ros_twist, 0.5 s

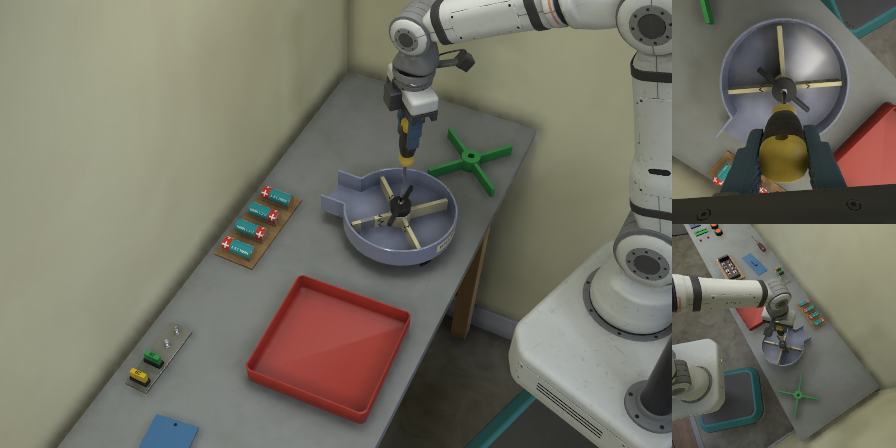R 489 110 264, 0 0 -100, -91 42 0, 31. Base. Camera -209 954 1268, 48 -46 -75, -69 -72 0

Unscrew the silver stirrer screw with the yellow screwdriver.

twist: {linear: {x: 0.008, y: 0.002, z: 0.001}, angular: {x: 0.00, y: 0.01, z: 2.24}}
gripper: {position: 0.000}
cmd_vel: {linear: {x: 0.000, y: 0.000}, angular: {z: 0.000}}
